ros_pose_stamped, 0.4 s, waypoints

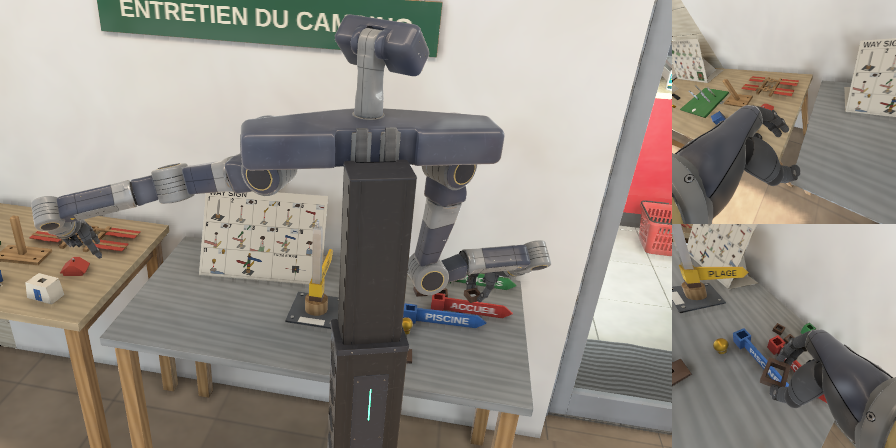R 206 -381 903, -1 34 -94, 98 17 5, 35, tips 14 18 124, 24 68 125, 7 69 125, -10 42 56, -22 42 51. L 314 683 1039, 15 -40 -90, -94 -35 0, 56, tips 15 -12 125, 24 -82 125, 6 -83 125, -10 -40 66, -21 -40 59. Base. Camera -1229 253 1938, 87 -13 -48, -13 -99 3
right_pose: {position: {x: 0.2057, y: -0.3807, z: 0.9028}, orientation: {x: -0.632, y: -0.755, z: -0.130, w: 0.113}}
right_gripper: {position: 0.0354}
right_thumb: {thumb_x: 0.0144, thumb_y: 0.0183, thumb_z: 0.1244}
right_index: {index_x: 0.0237, index_y: 0.0684, index_z: 0.1252}
right_middle: {middle_x: 0.0069, middle_y: 0.0692, middle_z: 0.1251}
right_ring: {ring_x: -0.0098, ring_y: 0.0419, ring_z: 0.0564}
right_little: {little_x: -0.0218, little_y: 0.0415, little_z: 0.0509}
left_pose: {position: {x: 0.3142, y: 0.6829, z: 1.0393}, orientation: {x: 0.802, y: -0.556, z: 0.178, w: 0.126}}
left_gripper: {position: 0.0557}
left_thumb: {thumb_x: 0.0147, thumb_y: -0.0117, thumb_z: 0.1245}
left_index: {index_x: 0.0239, index_y: -0.0822, index_z: 0.1253}
left_middle: {middle_x: 0.0065, middle_y: -0.0826, middle_z: 0.1252}
left_ring: {ring_x: -0.0098, ring_y: -0.0403, ring_z: 0.0661}
left_little: {little_x: -0.0211, little_y: -0.0395, little_z: 0.0593}
base: {forward: 0.0000, left: 0.0000, turn_left: 0.000}

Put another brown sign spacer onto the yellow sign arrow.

right_pose: {position: {x: 0.2551, y: -0.3055, z: 0.9500}, orientation: {x: -0.545, y: -0.821, z: -0.132, w: 0.107}}
right_gripper: {position: 0.0213}
right_thumb: {thumb_x: 0.0154, thumb_y: 0.0311, thumb_z: 0.1225}
right_index: {index_x: 0.0231, index_y: 0.0627, index_z: 0.1243}
right_middle: {middle_x: 0.0066, middle_y: 0.0634, middle_z: 0.1233}
right_ring: {ring_x: -0.0108, ring_y: 0.0429, ring_z: 0.0554}
right_little: {little_x: -0.0212, little_y: 0.0409, little_z: 0.0513}
left_pose: {position: {x: 0.3143, y: 0.6821, z: 1.0398}, orientation: {x: 0.800, y: -0.560, z: 0.175, w: 0.124}}
left_gripper: {position: 0.0560}
left_thumb: {thumb_x: 0.0148, thumb_y: -0.0118, thumb_z: 0.1246}
left_index: {index_x: 0.0240, index_y: -0.0830, index_z: 0.1251}
left_middle: {middle_x: 0.0065, middle_y: -0.0824, middle_z: 0.1251}
left_ring: {ring_x: -0.0098, ring_y: -0.0403, ring_z: 0.0663}
left_little: {little_x: -0.0217, little_y: -0.0395, little_z: 0.0597}
base: {forward: 0.0004, left: 0.0000, turn_left: -0.001}
